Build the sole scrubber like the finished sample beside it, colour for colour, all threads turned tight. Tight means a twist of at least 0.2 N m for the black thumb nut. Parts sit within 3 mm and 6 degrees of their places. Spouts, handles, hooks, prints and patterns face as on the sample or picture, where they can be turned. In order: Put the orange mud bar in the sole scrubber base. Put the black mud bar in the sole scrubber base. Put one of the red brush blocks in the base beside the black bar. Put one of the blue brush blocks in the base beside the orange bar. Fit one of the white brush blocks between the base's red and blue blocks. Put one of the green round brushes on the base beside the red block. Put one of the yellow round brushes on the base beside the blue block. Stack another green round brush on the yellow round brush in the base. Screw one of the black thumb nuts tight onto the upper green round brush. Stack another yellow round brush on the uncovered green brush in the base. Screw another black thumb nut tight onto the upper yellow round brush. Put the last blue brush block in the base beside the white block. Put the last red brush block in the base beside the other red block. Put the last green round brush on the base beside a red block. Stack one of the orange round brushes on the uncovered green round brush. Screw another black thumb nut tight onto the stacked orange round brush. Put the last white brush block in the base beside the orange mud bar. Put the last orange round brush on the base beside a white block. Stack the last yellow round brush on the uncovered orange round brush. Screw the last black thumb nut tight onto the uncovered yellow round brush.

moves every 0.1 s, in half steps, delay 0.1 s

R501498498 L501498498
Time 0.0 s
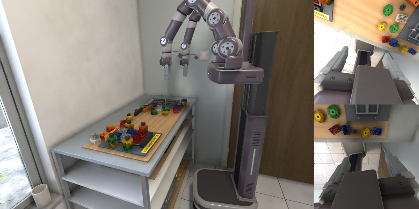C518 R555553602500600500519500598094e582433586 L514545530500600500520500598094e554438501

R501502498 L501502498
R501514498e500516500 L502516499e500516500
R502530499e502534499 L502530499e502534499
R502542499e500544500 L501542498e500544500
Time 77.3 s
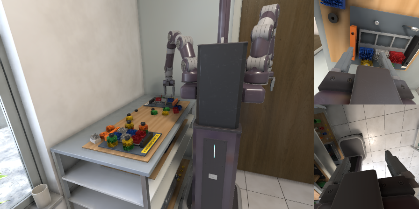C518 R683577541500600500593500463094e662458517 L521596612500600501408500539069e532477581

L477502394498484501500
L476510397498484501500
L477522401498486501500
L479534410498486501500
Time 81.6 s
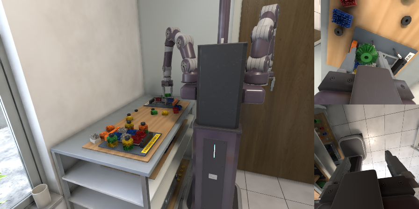C518 R683577541500600500593500463094e662459517 L518593601500600499402500520054e529473574

L527500596
L525500597
L525502599
L526504594
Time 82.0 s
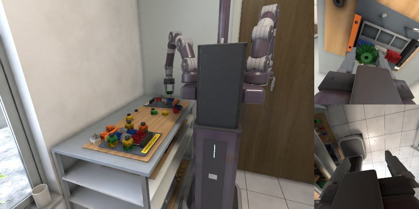C518 R683577541500600500593500463094e662458517 L523594623500600499402500520054e534479584

L521508577
L515512556
L508508529
hold
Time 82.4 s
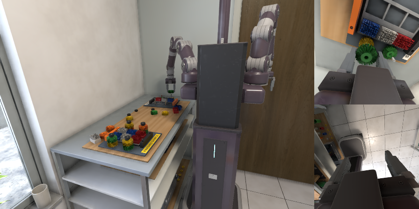C518 R683577541500600500593500463094e662458517 L528596638500600499402501520054e537487592

hold
hold
hold
hold
L500502500
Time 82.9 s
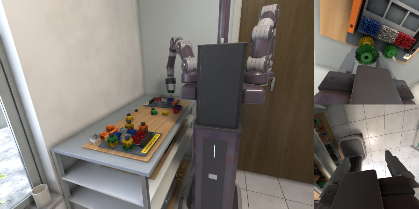C518 R683577541500600500593500463094e662458517 L528596638501600500402501520054e537488593

L500506500
L501508498
L501508498
L501510498
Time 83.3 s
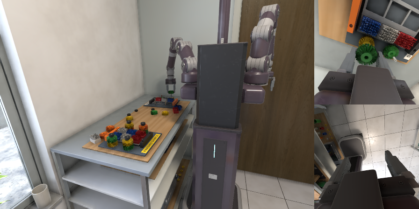C518 R683577541500600500593500463094e662458517 L528597639501600500402501520054e537489593

L499516498
L499534498
L499548498
L501540498
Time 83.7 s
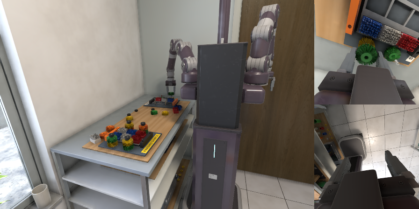C518 R683577541500600500593500463094e662458517 L528602639501600500402501520054e537492595

L501522498
hold
hold
L499500498
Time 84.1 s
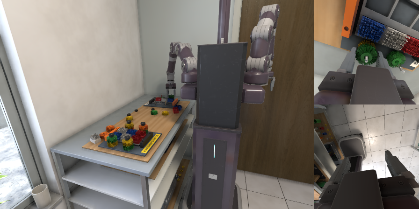C518 R683577541500600500593500463094e662458517 L528608639500600500402500520054e536497597

hold
L499500498500500500510
L499500498500500500506
hold
hold
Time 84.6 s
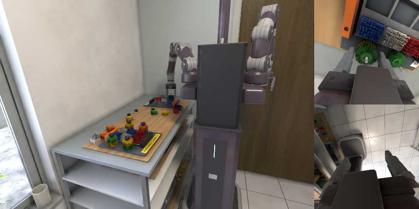C518 R683577541500600500593500463094e662459517 L528609639500600500402501520060e536497597

hold
L501498498
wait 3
L499468498
L500438494
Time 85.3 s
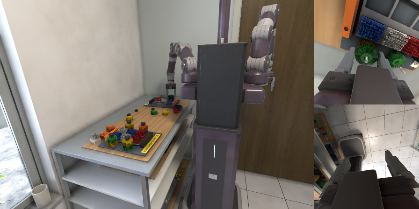C518 R683577541500600500593500463094e662458517 L528608639501600499402501520060e536497597

L507422479500504500500
L512420461500510500500
L518434439500516500500
L524454421500520500482
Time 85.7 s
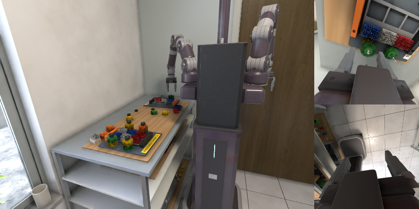C518 R683577541500600500593500463094e662458517 L529592633500600501403500525060e538484590

L529472409498522501500
L530484407498522501500
L530496405498522499500
L528506405498524499500
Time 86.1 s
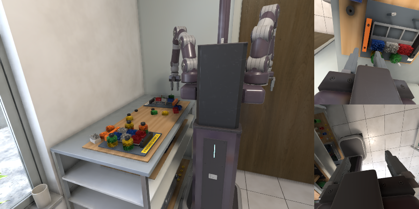C518 R683577541500600500593500463094e662459517 L535587614500600501409499541042e542471579

L526520408498522499500
L526534414500520500500
L522554430500518500500
L516568446498514499500
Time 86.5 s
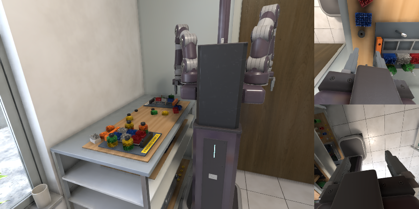C518 R683577541500600500593500463094e662459517 L541593595500600501416499555042e544469573

Re501500502 L509566466e499554527
L504552484500502500500
L500528494
L499506498
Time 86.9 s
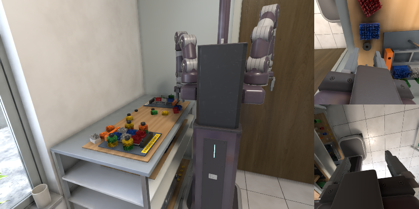C518 R683577541500600500593500463094e662458517 L543607589500600499419500559042e544480580

hold
hold
L499520498
L498540499e492538531
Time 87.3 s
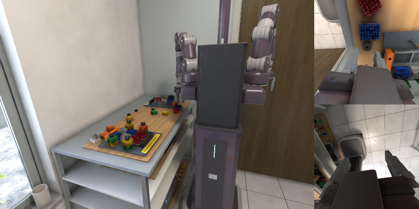C518 R684577541500600500593500463094e662458517 L543607589500600500419500559042e544481580

L496546501e491544536
L498544501
L499530498
L501514498
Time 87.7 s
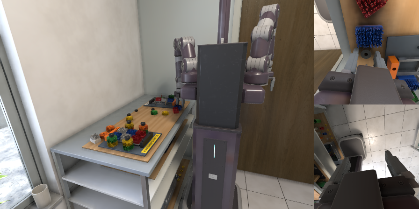C518 R683577541500600500593500463094e662458517 L543618589500600499419501559042e543490587

hold
hold
L499498498502500499460
L499498498502500499460
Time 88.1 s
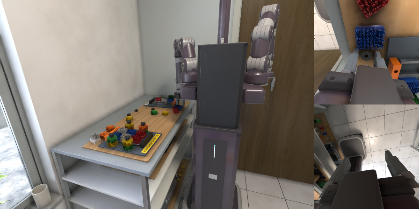C518 R683577541500600500593500463094e662458517 L543619589500600500419500559039e543492588

L499498498500500500473
hold
hold
hold
L499470498
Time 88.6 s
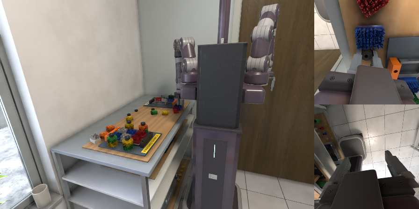C518 R683577541500600500593500463094e662458517 L543619589500600500419500559027e542492588

L497438503
L494420516500496500500
L490416532500492500500
L482428555500486500500
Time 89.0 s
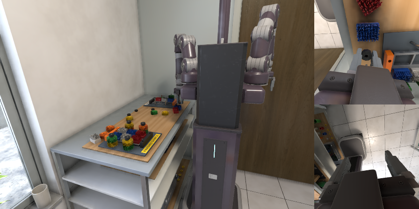C518 R683577541500600500593500463094e662458517 L542608591500600501418500558027e543481582

L476446573498482501500
L472464587498478501500
L471480591500476500500
L472492593502476499500
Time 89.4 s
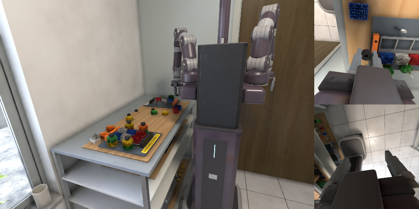C518 R684577541500600500593500463094e662458517 L538595606500600499412500547027e542474579

L472498593502478501500
L470502593502478501500
L471504589502478499500
L476508571502482499500
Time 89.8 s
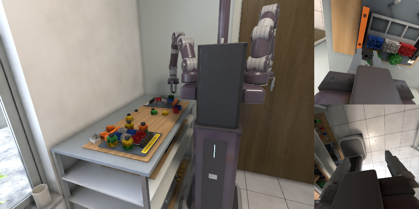C518 R683577541500600500593500463094e662458517 L531595627500600499405500530027e539481587

L485512550502486501500
L492508525
hold
L501498498
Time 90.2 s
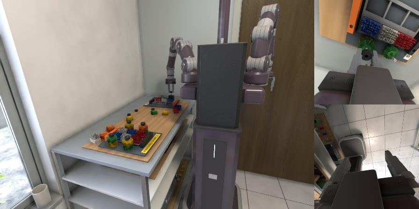C518 R683577541500600500593500463094e662458517 L527597639500600500402500520027e537489593

L501498498
hold
L501502498
L501506498
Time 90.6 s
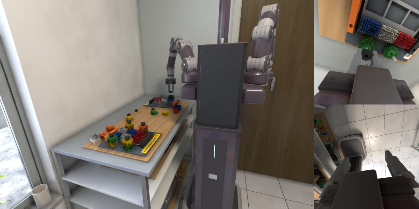C518 R683577541500600500593500463094e662458517 L527597639500600500402500520027e537489593

L501508498502500499500
L499508498
L499508498
L499508498
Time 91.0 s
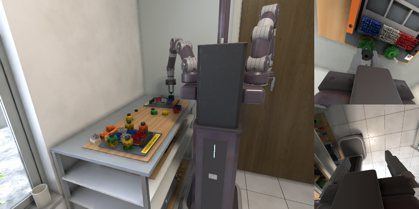C518 R683577541500600500593500463094e662458517 L528599639500600501402500520027e537490593

L501512498
L501514498
L499508498
hold
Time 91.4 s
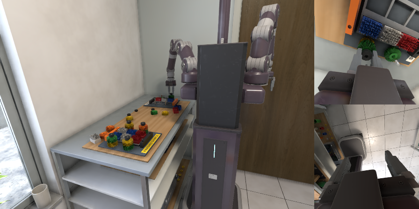C518 R683577541500600500593500463094e662458517 L528602639500600500402500520027e537492594

hold
hold
L499502498500544500500
L499504498500590500500
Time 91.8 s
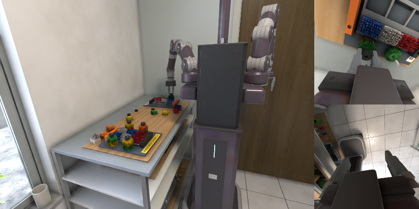C518 R683577541500600500593500463094e662458517 L528602639500600501403500525027e537492594

L499504498502604499500
L499504496502606499500
L499504496500606500500
L499504496500606500500
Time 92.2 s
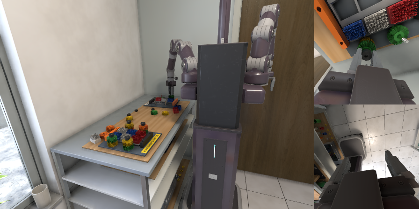C518 R684577541500600500593500463094e662458517 L528602639500600500449500586027e537492594

L499502496502606499500
L499504496502606499500
L499504496502606499500
L497504497501606498500
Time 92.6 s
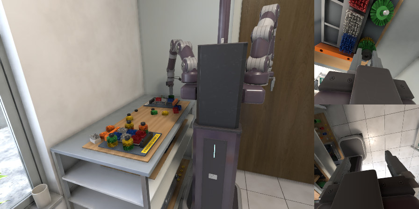C518 R684577541500600500593500463094e662458517 L528602639500600500527500596026e537492594

L497504497501606498500
L498504499501606498500
L498504499499606498500
L498502499499606498500
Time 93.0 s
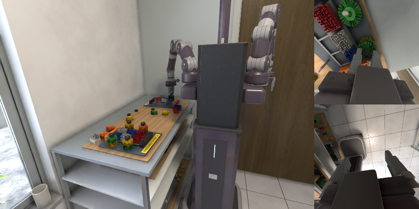C518 R684577541500600500593500463094e662458517 L528602639500600500588500547026e537492594

L498502499499608498500
L498504499499608498500
L498504499499606498500
L498504499499606498500
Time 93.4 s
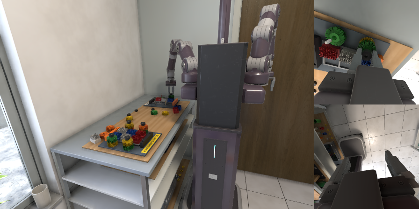C518 R684577541500600500593500463094e662458517 L528602639500600501595501468026e537492594

L498504499499606498500
L498504501499606498500
L498504501498606499500
L498502501498606501500
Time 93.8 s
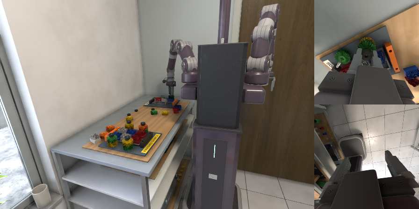C518 R684577541500600500593500463094e662458517 L528602639500600501543501410026e537492594

L498502501498606501500
L500502500498606501500
L500502500498606501500
L500502500498608501500
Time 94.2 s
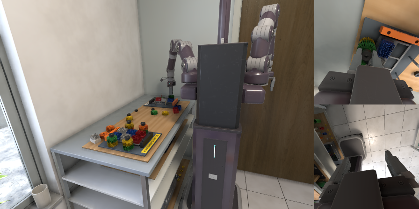C518 R683577541500600500593500463094e662458517 L528602639500600501464501407026e537492594

L500502500500608500500
L499504498501598502500
L499502498501560502500
L500502500500522500500
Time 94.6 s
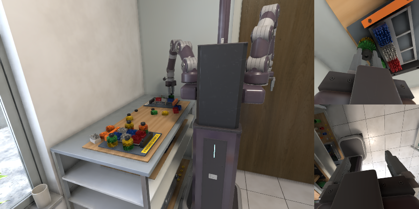C518 R683577541500600500593500463094e662458517 L528602639501600501411501455026e537492594

hold
hold
L500502500500500500511
hold
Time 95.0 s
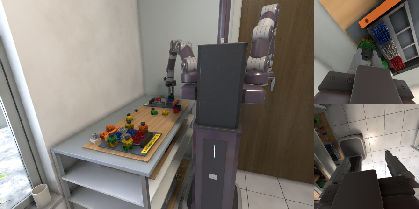C518 R683577541500600500593500463094e662458517 L528602639501600500409501459029e537493594

hold
hold
L501498496501494502500
L501498496501456502500
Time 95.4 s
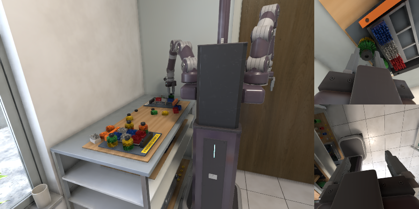C518 R683577541500600500593500463094e662458517 L528603639500600500409500458037e537493594

L499498498500418500500
L499498498500402500500
L499498498500398500500
L501496498500398500500
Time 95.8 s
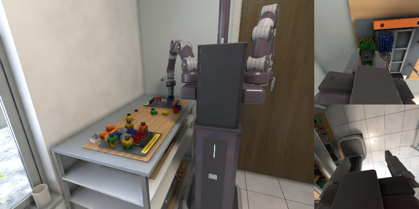C518 R683577541500600500593500463094e662458517 L528603639500600500449500414037e537493594

L501496498500398500500
L499498498500398500500
L499498498500398500500
L499498498500398500500
